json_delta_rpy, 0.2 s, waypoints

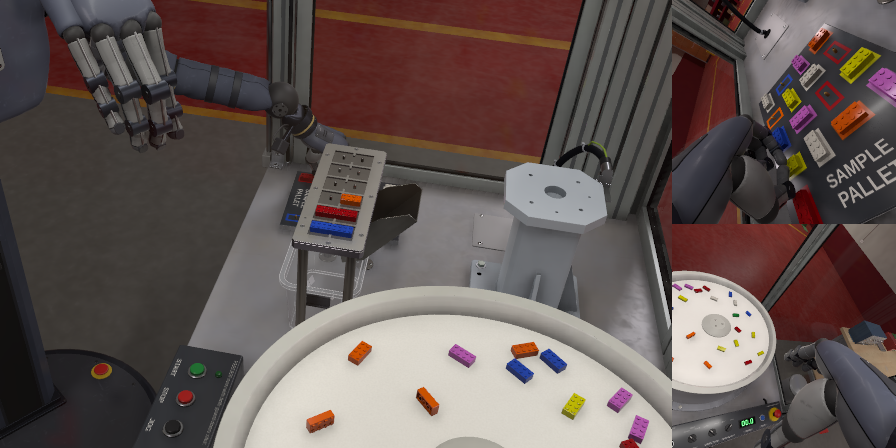R 610 -14 1379, 0 0 -100, 100 0 0, 96, tips 15 -12 123, 21 106 124, 4 106 125, -13 107 122, -28 104 102. L 156 675 740, -13 17 -98, -78 -63 0, 0, tips 18 -39 105, 19 -54 106, 6 -43 74, -10 -40 66, -22 -39 59. Base. Camera 1146 -297 1721, -55 56 -62, 68 73 6

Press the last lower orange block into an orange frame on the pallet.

{"right": {"position": {"x": 0.7, "y": 2.9, "z": -0.2}, "rotation": {"roll": -0.1, "pitch": 0.0, "yaw": 0.0}}, "left": {"position": {"x": -1.0, "y": 0.0, "z": -7.0}, "rotation": {"roll": -0.3, "pitch": 0.4, "yaw": 0.1}, "grip": 0.01, "thumb": {"thumb_x": 0.1, "thumb_y": 3.0, "thumb_z": 3.1}, "index": {"index_x": -2.1, "index_y": -8.4, "index_z": 6.2}, "middle": {"middle_x": -0.1, "middle_y": 0.0, "middle_z": 0.1}, "ring": {"ring_x": -0.1, "ring_y": 0.0, "ring_z": 0.1}, "little": {"little_x": 0.2, "little_y": 0.0, "little_z": 0.1}}, "base": {"forward": 0.1, "left": 0.0, "turn_left": 0.0}}
